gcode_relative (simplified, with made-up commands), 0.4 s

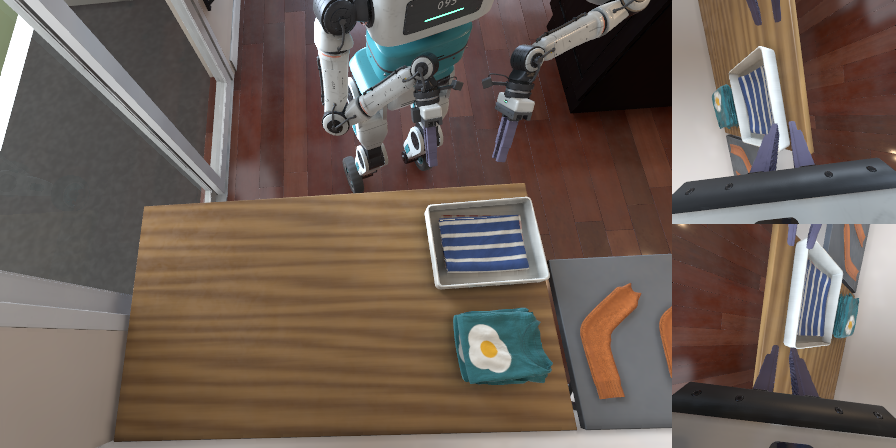R 377 -77 921, 68 -8 -73, 70 -21 68, 20. L 434 109 921, 61 -32 -73, -70 21 -68, 20. Base. Camera 778 -442 1899, -31 4 -95, 33 94 -7

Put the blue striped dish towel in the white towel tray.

M100 (base) -82.0 0.0 0.0
